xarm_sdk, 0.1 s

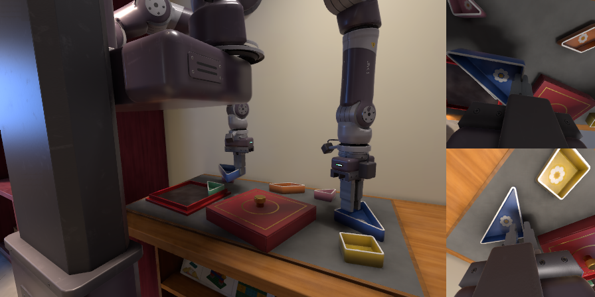R 316 -384 68, 0 0 -100, -85 53 0, 16. L 398 -28 98, 0 -1 -100, -4 -100 1, 3. Base. Camera -289 -400 300, 83 53 -15, 54 -84 -4
right.set_servo_cartesian([315.6, -383.8, 68.3, 179.8, 0.0, -121.9])
right.set_gripper_position(145)
left.set_servo_cartesian([398.0, -27.8, 97.8, 179.6, -0.2, -2.1])
left.set_gripper_position(28)
base.move(0.0, 0.0, 0.0)

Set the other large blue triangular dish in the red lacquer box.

right.set_servo_cartesian([315.5, -383.8, 68.3, 179.8, 0.0, -121.9])
left.set_servo_cartesian([355.8, 7.3, 98.0, 179.6, -0.1, 9.4])
left.set_gripper_position(0)
base.move(-0.1, -0.1, 0.0)
